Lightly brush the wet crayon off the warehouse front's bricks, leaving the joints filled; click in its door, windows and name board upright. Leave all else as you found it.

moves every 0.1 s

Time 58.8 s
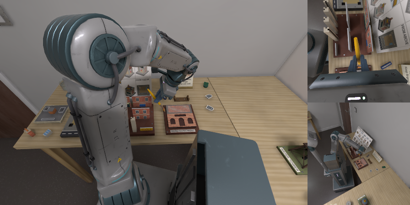C546 R506614362454589506496491600011e480524299 E424546

R499496500
R500499500
hold
R501500501500500499500
R507497505500500495500
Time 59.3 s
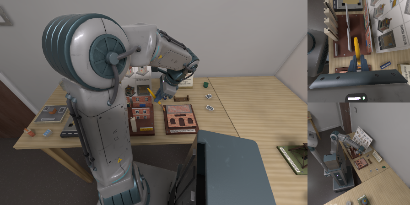C546 R506613363455589506496491600011e480524298 E424546

R515495511499500490500
R527494521499500482500
R538495530499501475500
R544499535499501471500
R546506535499501470500e479515535
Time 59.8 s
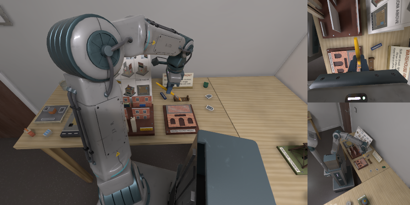C546 R523611376493600505494495600011e476527306 E424546

R543518532499501469500e475519538
R540529529500500469500e472522540
R537536527500500469500
R534539524500501470500
R528539519500501474500
